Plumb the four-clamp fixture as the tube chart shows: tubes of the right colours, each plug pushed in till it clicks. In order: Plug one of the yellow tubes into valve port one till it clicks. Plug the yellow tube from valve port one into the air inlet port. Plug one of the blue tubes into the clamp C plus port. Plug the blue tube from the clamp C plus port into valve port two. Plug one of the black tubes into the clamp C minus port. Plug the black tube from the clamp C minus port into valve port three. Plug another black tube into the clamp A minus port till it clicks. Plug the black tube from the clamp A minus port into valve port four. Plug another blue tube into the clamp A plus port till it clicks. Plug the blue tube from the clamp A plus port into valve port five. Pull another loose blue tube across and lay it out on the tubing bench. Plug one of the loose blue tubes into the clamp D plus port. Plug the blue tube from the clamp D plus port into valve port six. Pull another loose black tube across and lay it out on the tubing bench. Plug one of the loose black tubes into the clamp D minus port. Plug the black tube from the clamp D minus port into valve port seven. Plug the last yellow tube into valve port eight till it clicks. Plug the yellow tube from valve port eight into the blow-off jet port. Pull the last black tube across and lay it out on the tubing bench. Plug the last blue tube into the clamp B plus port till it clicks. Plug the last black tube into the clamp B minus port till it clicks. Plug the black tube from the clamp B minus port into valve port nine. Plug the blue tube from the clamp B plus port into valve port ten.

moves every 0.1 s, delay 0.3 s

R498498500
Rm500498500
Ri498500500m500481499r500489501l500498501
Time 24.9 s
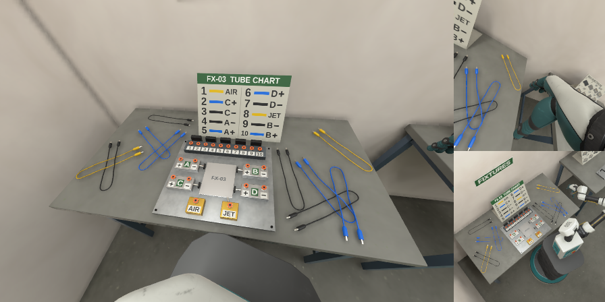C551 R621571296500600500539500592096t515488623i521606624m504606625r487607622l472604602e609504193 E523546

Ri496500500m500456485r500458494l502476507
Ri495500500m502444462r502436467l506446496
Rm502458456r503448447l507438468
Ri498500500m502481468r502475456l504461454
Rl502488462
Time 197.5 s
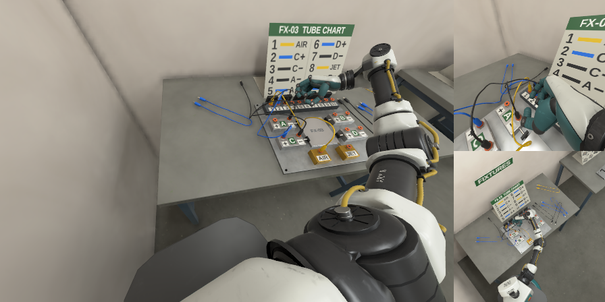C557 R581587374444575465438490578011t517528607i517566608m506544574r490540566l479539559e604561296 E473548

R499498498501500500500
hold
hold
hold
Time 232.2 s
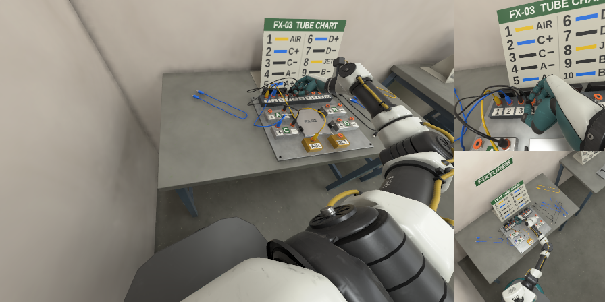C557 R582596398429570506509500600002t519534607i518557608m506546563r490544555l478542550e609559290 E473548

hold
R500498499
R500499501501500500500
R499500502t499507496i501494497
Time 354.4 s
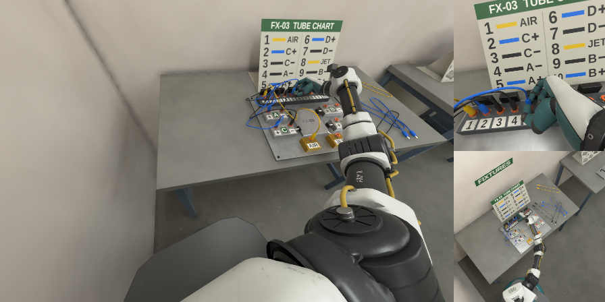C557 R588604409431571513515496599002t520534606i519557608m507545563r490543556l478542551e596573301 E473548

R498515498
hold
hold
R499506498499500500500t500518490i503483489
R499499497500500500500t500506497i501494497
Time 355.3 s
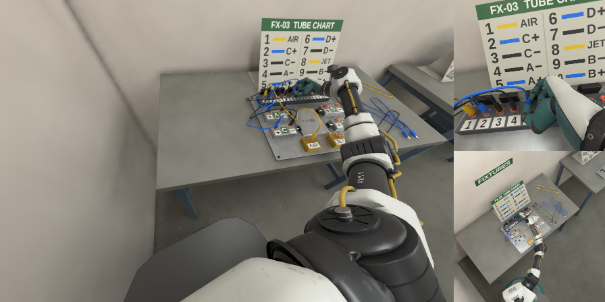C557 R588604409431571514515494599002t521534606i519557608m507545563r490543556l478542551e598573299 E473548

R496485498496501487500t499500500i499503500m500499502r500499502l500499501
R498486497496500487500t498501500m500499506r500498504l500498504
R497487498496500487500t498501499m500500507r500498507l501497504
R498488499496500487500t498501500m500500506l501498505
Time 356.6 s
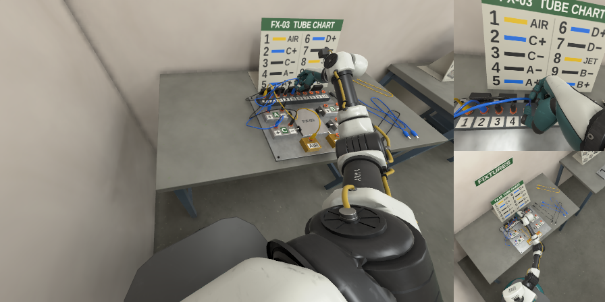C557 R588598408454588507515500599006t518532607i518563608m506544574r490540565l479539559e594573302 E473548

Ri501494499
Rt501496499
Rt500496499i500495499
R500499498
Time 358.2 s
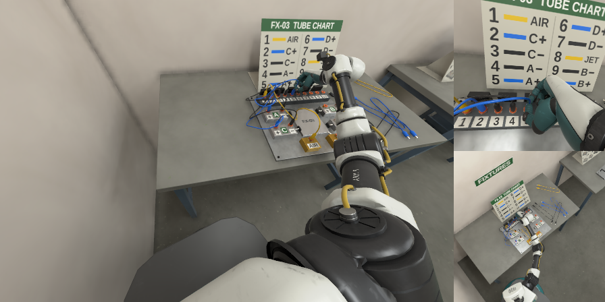C557 R588600409454588508515499599000t518536605i520549606m506544572r490540563l479540557e593574303 E473548

Rm500500497l500500498
Rm500500497r500501497l500501498
Rm500500497l500501498
R499509499t502521488i504482487
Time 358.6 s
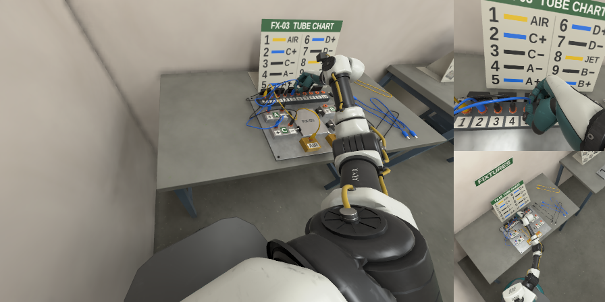C557 R588600410454588508515499599000t518536604i520549606m506544567r490540559l479540553e593574304 E473548

R499503498t502515493i503489492m500500501r500500501l501499501
R499497498500500500500t500503499i500504499m500498504r500499504l501498503
R499496498t500494503i498514502m500500508l500499504
Rt500491503i498516502m500500506r499499507l500499504
R499496497501500500500t500489504i498515502m500501504
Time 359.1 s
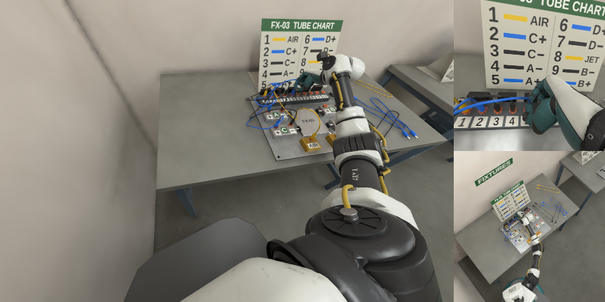C557 R588600409453588507515499599000t518536605i520550606m506544565r491541558l479541552e593574303 E473548

R500494497t499495500i499505501m500500502r500501503
R505488497t500500499m500500502r500501501l500500502
R511481496i500498500
R514471496500499498500t500501499r500500501l500500502
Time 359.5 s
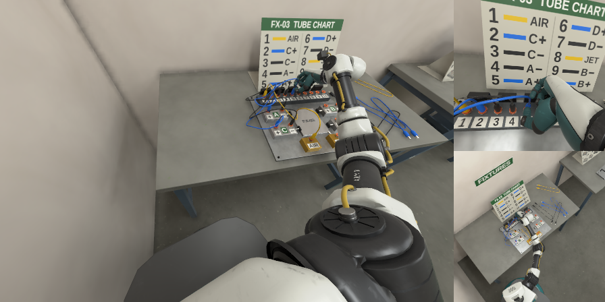C557 R588599408454588508515499599013t518527608i517567608m506543573r490540565l479539557e594574301 E473548

R513465497499497495500
R509467498499496494500
R504475498499496494500
R501485498
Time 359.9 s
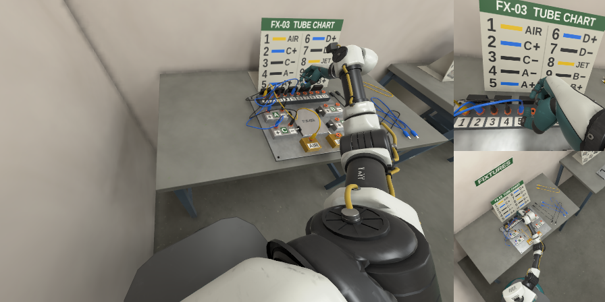C557 R592591408455589508514498599011t518529607i517566608m506543574r490540566l478539559e595570302 E473548

R500493498500499498500
hold
hold
hold
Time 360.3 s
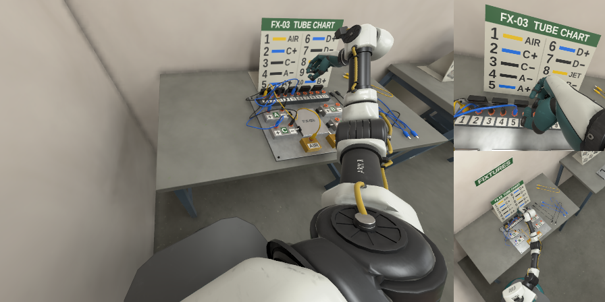C557 R595583408461592505509499600011t518529606i517566608m506543574r490540566l478539559e590566308 E473548

hold
hold
R499499498
hold
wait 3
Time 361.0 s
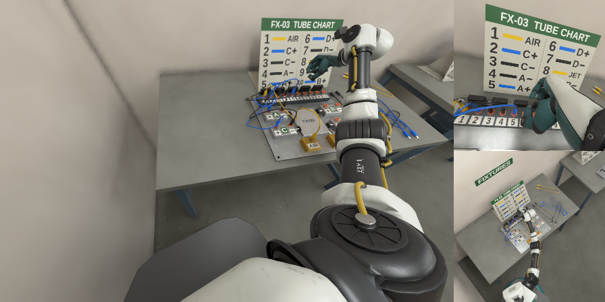C557 R595583408461592505509499600011t518529606i517566608m506543574r490540566l478539559e590566308 E473548

B502495497
B505485492
B507474487
B510464482
B513455478
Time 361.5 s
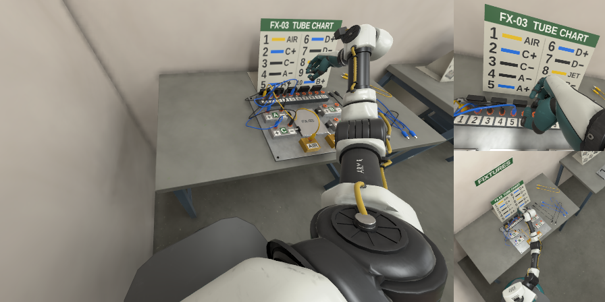C557 R595582409461592505509498600011t518529606i517566608m506543574r490540566l478539559e591566310 E473548

B514449474
B515444472
R499496497 B516441470
B517440470
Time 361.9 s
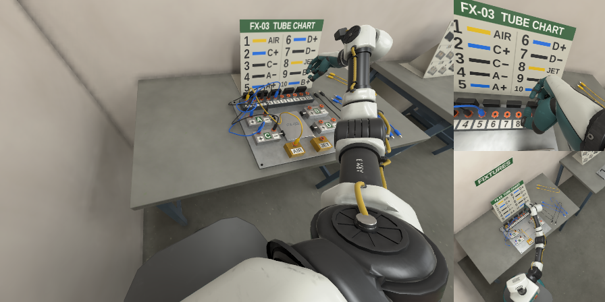C557 R595583408461592505509499600011t518529606i517566608m506543574r490540566l478539559e587566308 E473548

B517441470
B515444472
B514449475
B512456478
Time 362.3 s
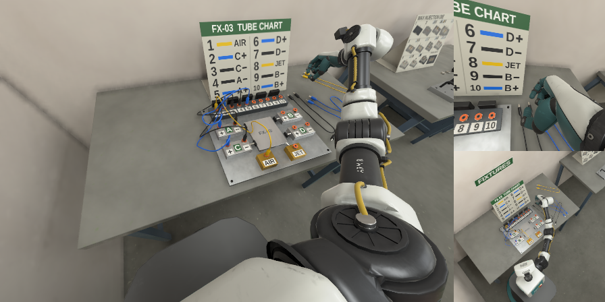C557 R595583408461592505509499600011t518529606i517566608m506543574r490540566l478539559e586566307 E473548

B510466482
B507475487
B504485493
hold
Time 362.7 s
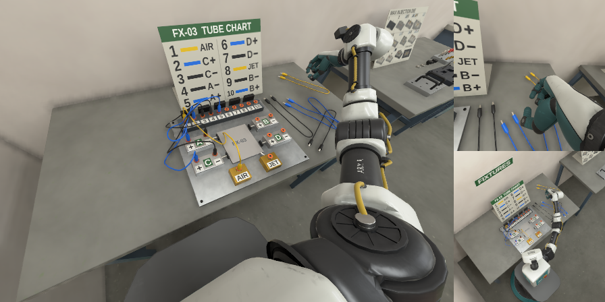C557 R594583408461592504509499600011t518529606i517566608m506543574r490540566l478539559e587566307 E473548

hold
hold
hold
hold
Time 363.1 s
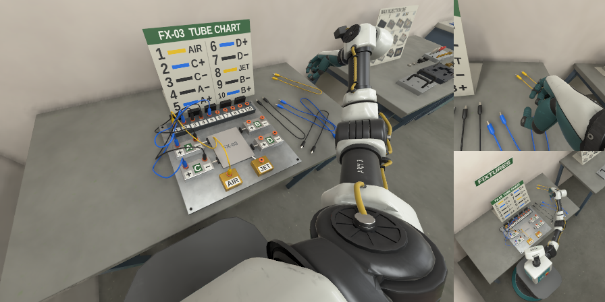C557 R594583408461592504509499600011t518529606i517566608m506543574r490540566l478539559e589566308 E473548

hold
hold
hold
hold
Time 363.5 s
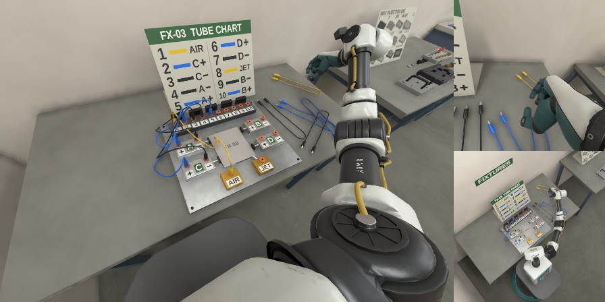C557 R595583408461592505509499600011t518529606i517566608m506543574r490540566l478539559e589566309 E473548

hold
R502492499500498496500
R505486501500495491500
R508485503500491486500
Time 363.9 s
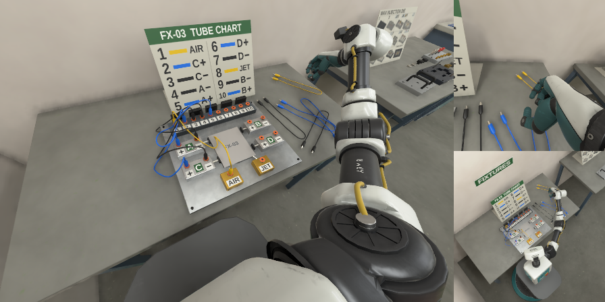C557 R595583408461592505509499600011t518529606i517566608m506543574r490540566l478539559e590566309 E473548

R510490504500488481500
R512494505500486478500
R514497505501486477500
R514502505503485477500
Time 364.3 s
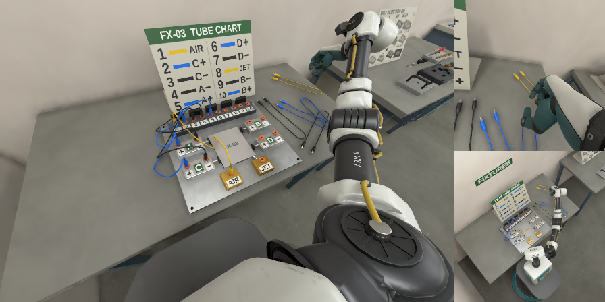C557 R599579410477597501498498600011t518529606i517566608m506543574r490540566l479539559e581559316 E473548

R514511504504486477500
R511529503505488479500
R508545501505490483500
R505549499504492487500
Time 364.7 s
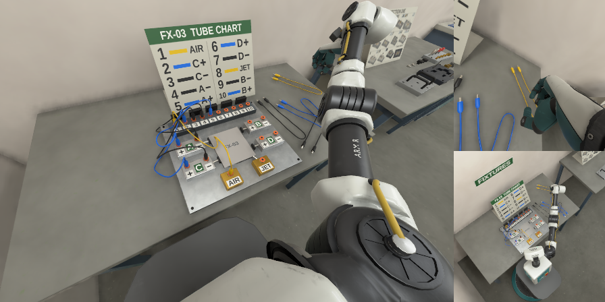C557 R606580413505600502479499598011t518529606i517566608m506543574r490540566l479539559e575552321 E473548

R503543499503494491500
R501532498502497495500
R500522498
R499512498501500500500
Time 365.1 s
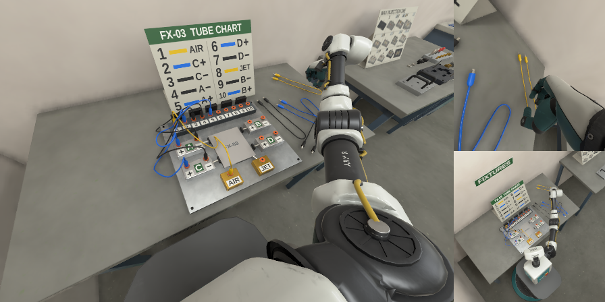C557 R610600414528596510465501594011t518529606i517566608m506543574r490540566l479539559e578569315 E473548

R499505498
R499501497
hold
hold
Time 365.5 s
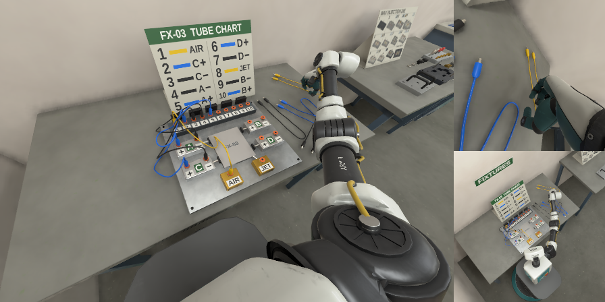C557 R610607415529595511464500593011t518529606i517566608m506543574r490540566l479539559e578572314 E473548

hold
hold
hold
R499497497
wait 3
R499504497t500501499i500498499
R499511497t501509497i502491496m500500498r500500498l500500499
R499515498t500503499i501496499m500501500r500500499l501500500
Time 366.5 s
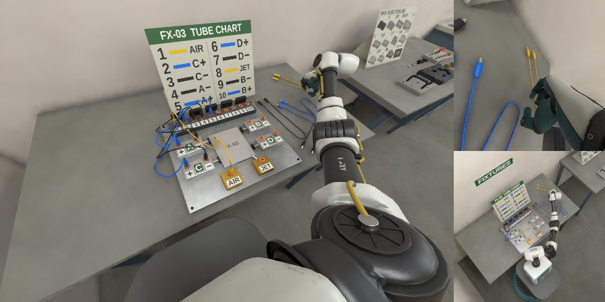C557 R610607415529595511464500593011t518529606i517566608m506543574r490540566l479539559e579572313 E473548

R499514498t501510496i502490496m500500498r500500498l501500498
R499512498t500498501i500500501m500500501r500500501l500500501
R499511497t501506498i501493498m500500499r500500499l500500499
R499508497t499495503i498505503m500500502r500500501l500500501
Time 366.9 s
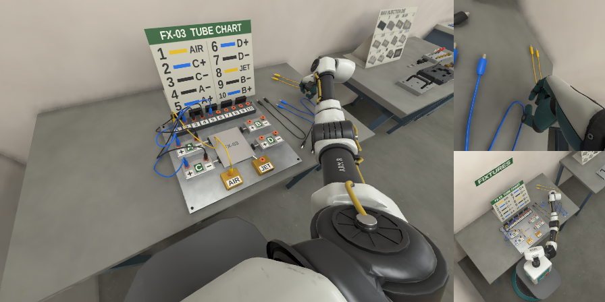C557 R610613415529595511465500594002t518534604i519559606m506544573r490540565l479539559e578574313 E473548

R499505497t499501502i499498502
Rt499501503i500498503l500500501
R499500497i500496501
Rt500504500i501496500
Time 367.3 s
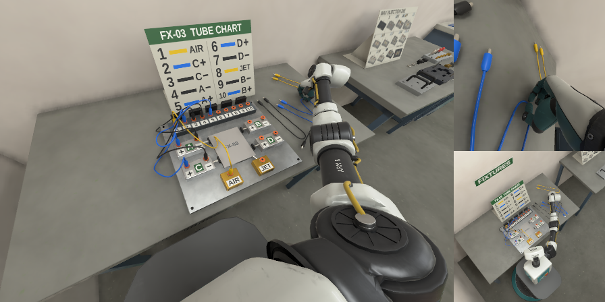C557 R610617415529595511464500593001t518535605i518558607m506543574r490540565l479539559e578575313 E473548

Rt500504500i500496500
Rt500504500i500496500
Rt500504500i500496500
Rt501504497i501496498
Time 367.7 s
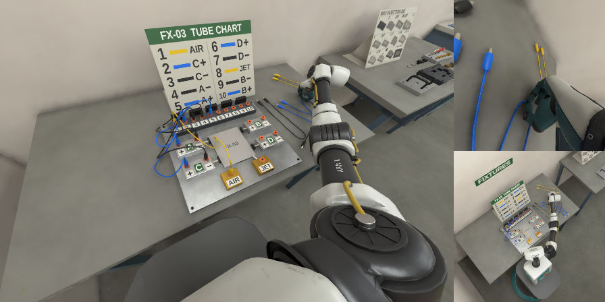C557 R610618415529595511464500593000t517539607i519554607m506543574r490540566l478539559e578575313 E473548

Rt502513491i503488492m500500497r500500498l500500498
Rt503521485i504481486r500500497l501500497
Rt504523483i505479484m500500497
R500497497m500500497r500500497l501501497
